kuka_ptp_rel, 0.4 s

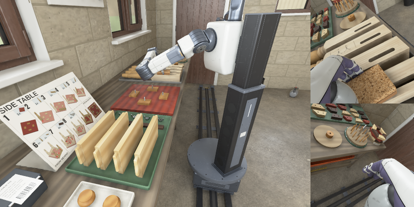R joints 58 60 -28 112 -118 97 -147, 539 -338 1063, 0 0 -100, 100 0 0, 96, tips 15 -12 123, 21 106 124, 4 106 125, -13 107 122, -28 104 102. L joints 41 49 -43 100 75 -63 1, 547 190 845, -14 -21 -97, -80 60 -1, 56, tips 16 -10 124, 21 -81 125, 4 -80 125, -12 -78 122, -28 -77 109. Torso joints 648. Base. Camera -704 811 1284, 81 -34 -47, -41 -91 -3

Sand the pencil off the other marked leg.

R: PTP_REL {A1 0.20, A2 -0.27, A3 -0.20, A4 -0.11, A5 -0.19, A6 0.16, A7 0.04}
L: PTP_REL {A1 1.31, A2 -0.05, A3 1.06, A4 -5.93, A5 3.75, A6 -0.69, A7 -6.24}
L: GRIP(40.7)
